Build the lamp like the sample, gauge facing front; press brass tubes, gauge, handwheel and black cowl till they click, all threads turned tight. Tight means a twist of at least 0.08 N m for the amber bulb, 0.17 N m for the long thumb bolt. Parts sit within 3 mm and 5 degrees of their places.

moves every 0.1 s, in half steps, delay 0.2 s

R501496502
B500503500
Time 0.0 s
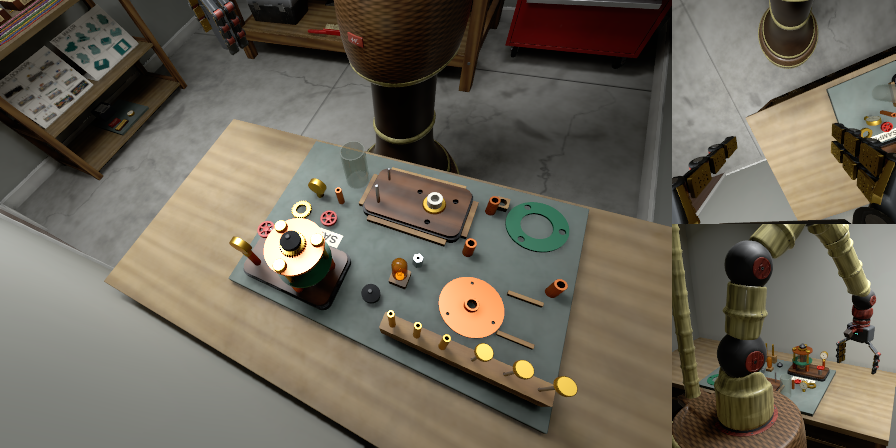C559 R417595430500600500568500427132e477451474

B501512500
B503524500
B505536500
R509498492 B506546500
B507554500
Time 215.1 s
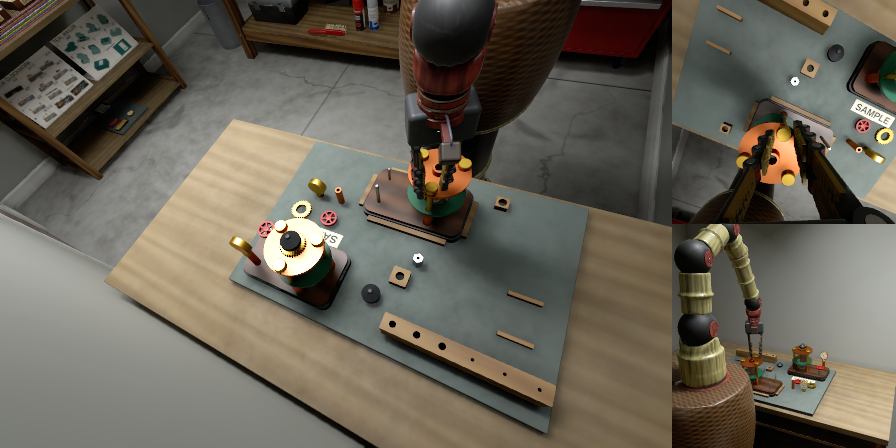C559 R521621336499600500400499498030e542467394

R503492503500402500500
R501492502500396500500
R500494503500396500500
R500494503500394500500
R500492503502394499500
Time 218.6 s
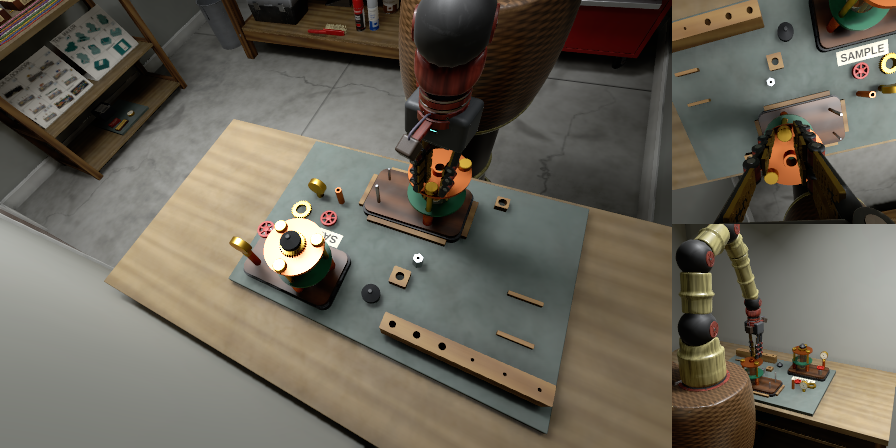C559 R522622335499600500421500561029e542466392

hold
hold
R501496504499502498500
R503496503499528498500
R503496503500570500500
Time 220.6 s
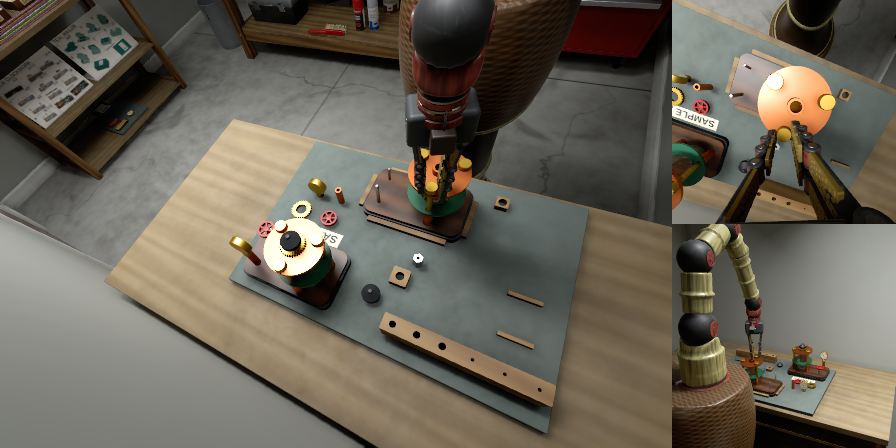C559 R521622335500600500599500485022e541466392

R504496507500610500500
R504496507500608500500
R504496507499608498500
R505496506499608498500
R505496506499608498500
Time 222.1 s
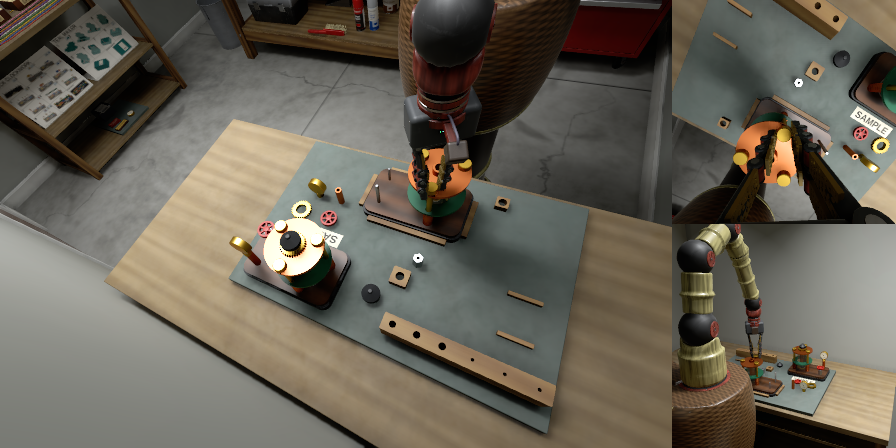C559 R522622336500600500400500493022e542466392

R500496503
hold
hold
hold
hold
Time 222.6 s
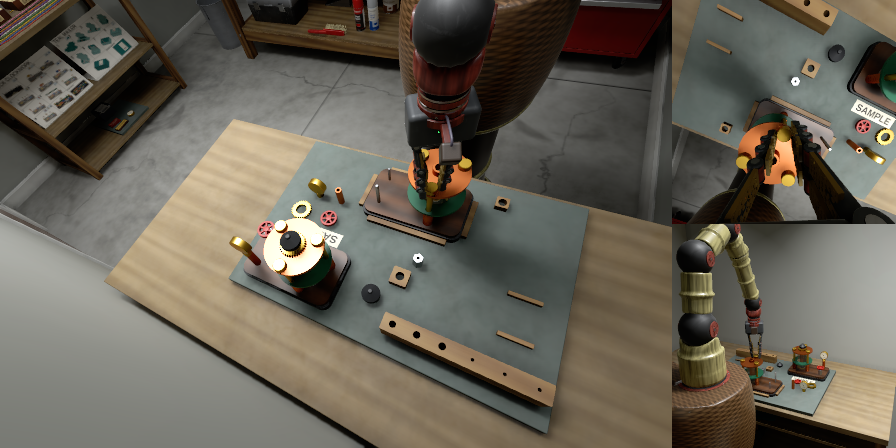C559 R522622336500600500400500498022e541466392

R500496503500500500510
R500496503500500500507
hold
hold
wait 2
R501496504500480500500
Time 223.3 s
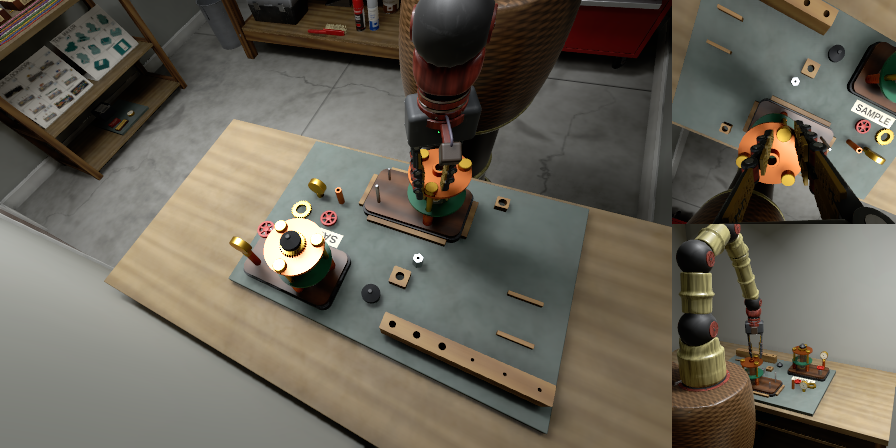C559 R522622336500600500400500498032e541466392

R503494503500440500500
R503492503500408500500
R503492503500396500500
R500494503500394500500
R500494503500394500500
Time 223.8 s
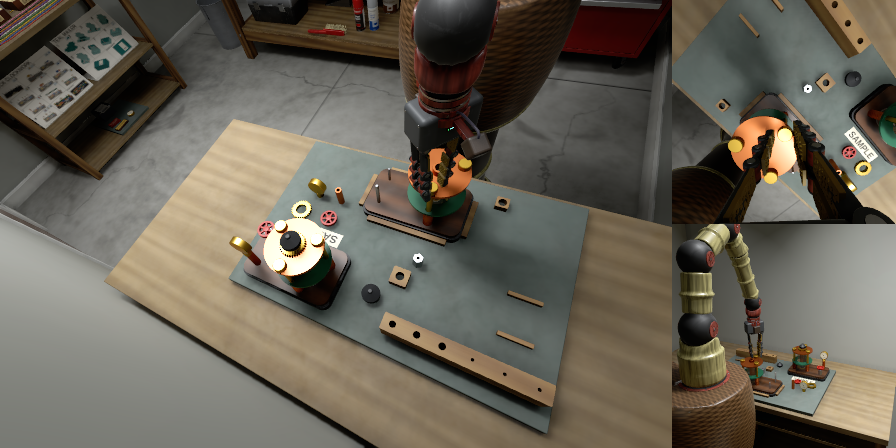C559 R522621336499600500413499451029e542466392

R500492503502394499500
R500492503502396499500
R500492503500396500500
R500494503500394500500
R500492503500394500500
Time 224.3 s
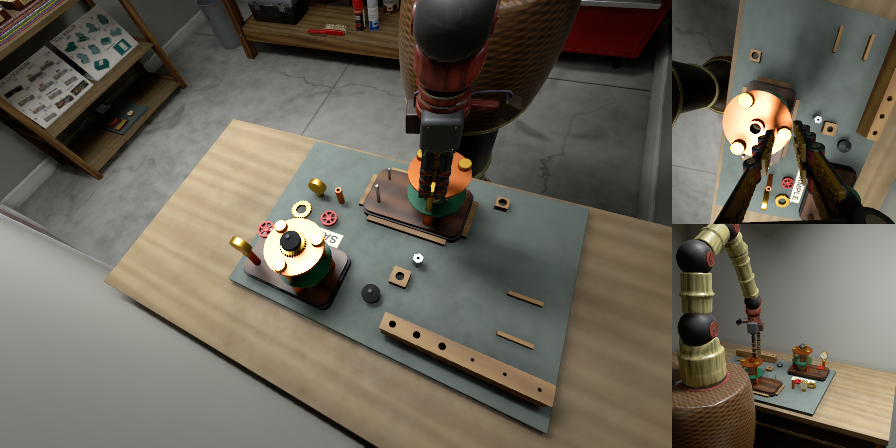C559 R522620335500600500491500400029e542465393

R500492503500396500500
R500494503500396500500
R500496503500394500500
R500496503500394500500
R501496502500394500500
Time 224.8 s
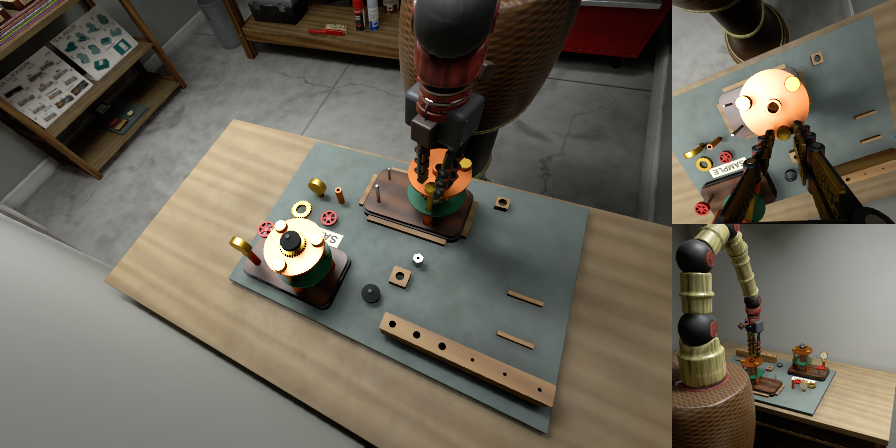C559 R522619335499600500578500437029e542464393

R501496502500396500500
R500496503500396500500
R500496503500394500500
R501498504500394500500
R501498504501396502500
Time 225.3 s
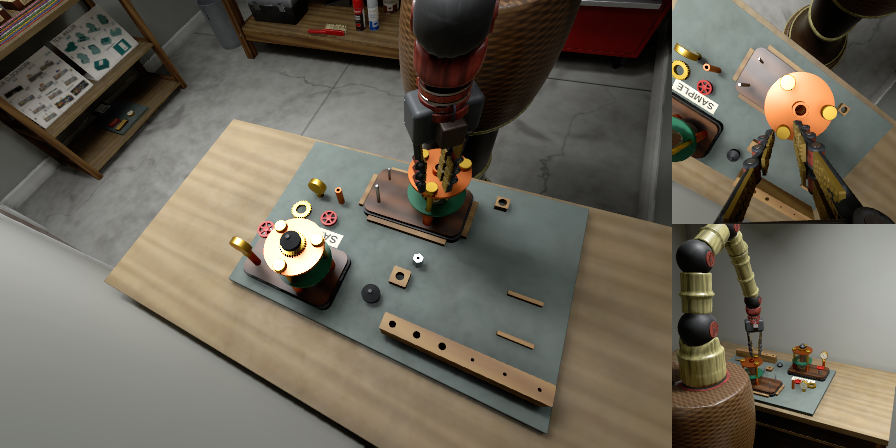C559 R522619335500600499596500529029e542464393

R501496504501396502500
R501496502500394500500
R500496503500394500500
R501498504500396500500
R501496504500396500500
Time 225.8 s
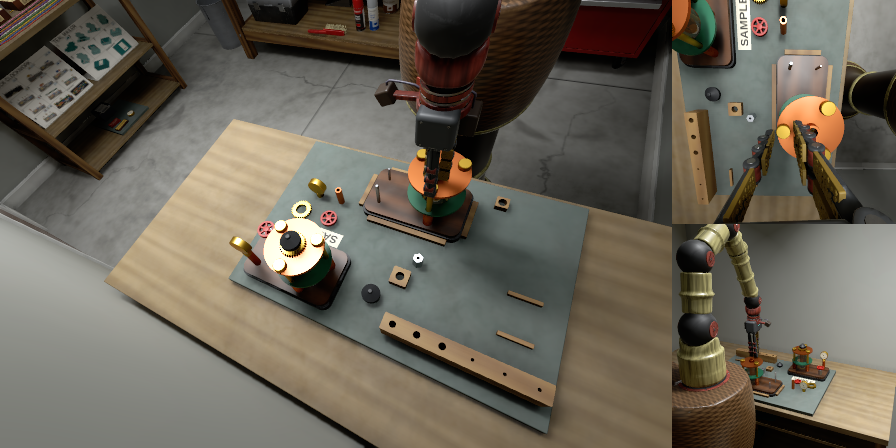C559 R522619335500600500530500596029e542464393

R501498504500394500500
R500498503500394500500
R501502504500408500500
R500510503500434500500
R501514504500460500500
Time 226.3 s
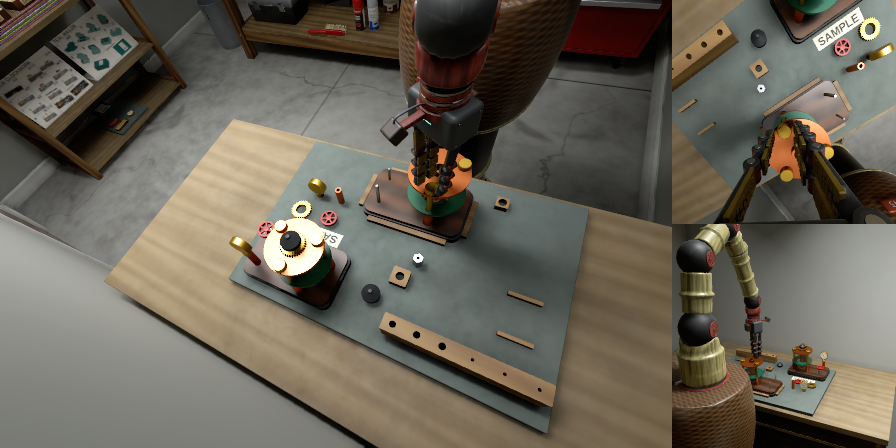C559 R522619335500600500445500584029e542464393

R500506503
hold
R500496503500500500500
hold
R500496503500500500486
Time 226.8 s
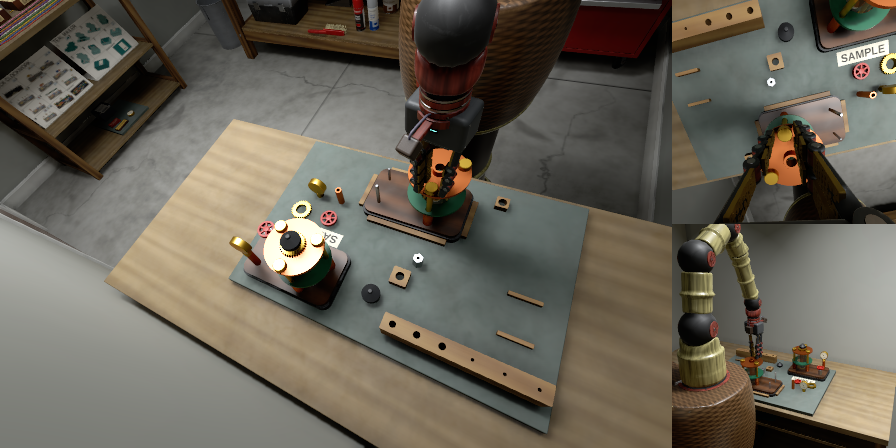C559 R522622335500600500421500561029e541465391

hold
hold
R500498503500502500500
R500498503500522500500
R500496503498562501500
R501496502498594501500
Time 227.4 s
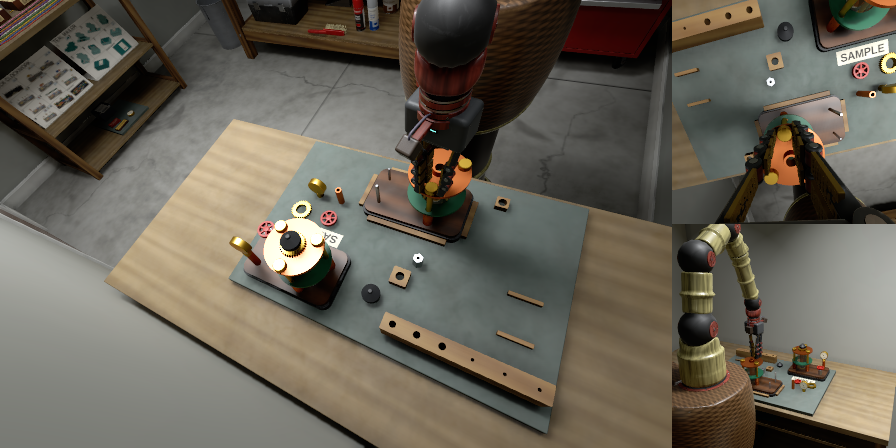C559 R522622336500600500422499563023e541465391

R501496502499606498500
R500496503499608498491
R500496503498608501500
R501496504498608501500
R501496504498608501500
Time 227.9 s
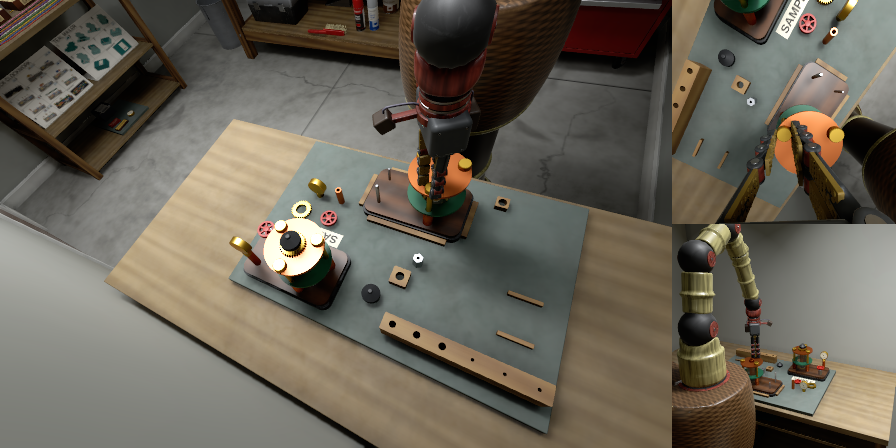C559 R522622335500600500498500600022e541466391

R499496506499608498500
R499496506497608500500
R501496507498608501500
R501496507500608500500
R501496507500608500500
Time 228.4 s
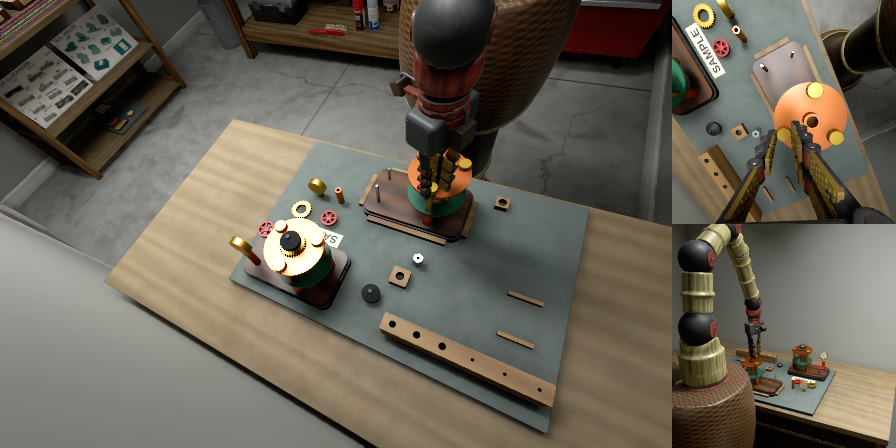C559 R522622335500600500583500556022e541465391

R501496507500608500500
R502496509500608500500
R504496507500608500500
R504496507500608500500
R504496507500608500500
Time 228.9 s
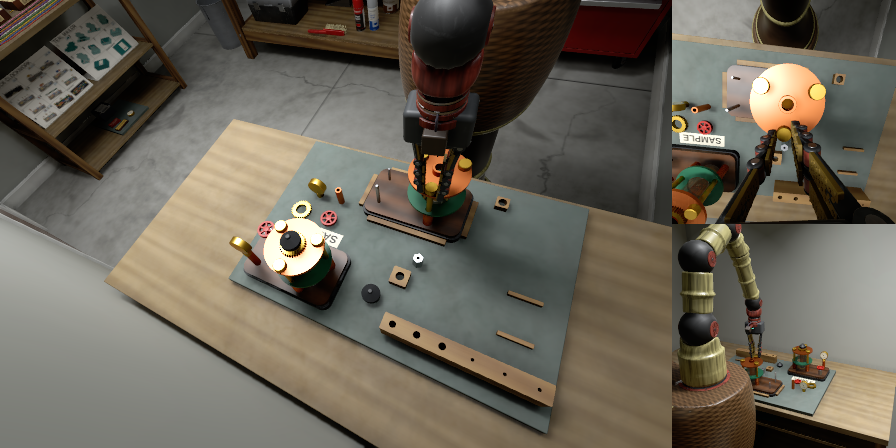C559 R521622335500600499592500460022e541465391

R504496507500608500500
R505496506500608500500
R505496506500608500500
R505496506499608498500
R505496506499608498500
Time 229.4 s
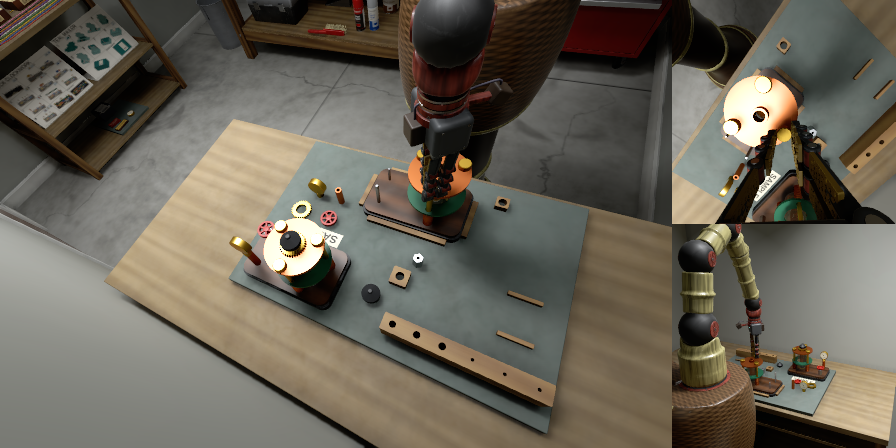C559 R521622335499600500516500401022e541465391

R507496505499608498500
R507496505499608498500
R505496503499608498500
R505496503497608500500
R505496503497608500500
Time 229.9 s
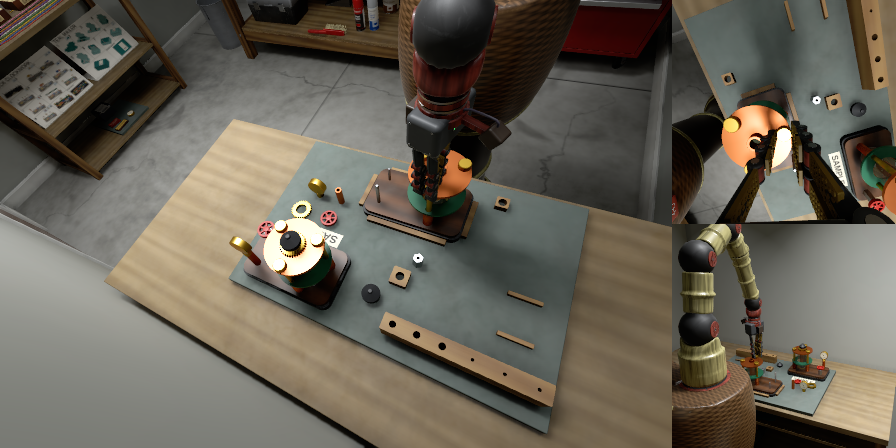C559 R521622336499600501426500433022e541465391

R505496503497588500500
R504496502497548500500
hold
hold
R500496503500500500500
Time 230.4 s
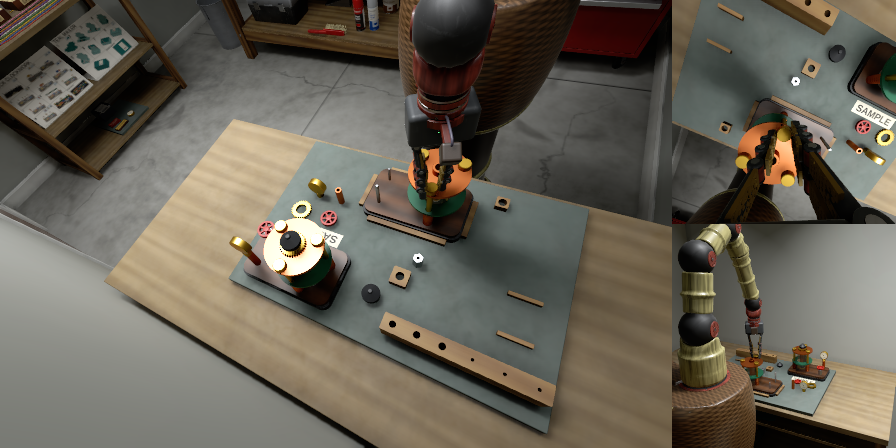C559 R522622336500600500400500498022e541465391

hold
hold
hold
R500496503500500500500
hold
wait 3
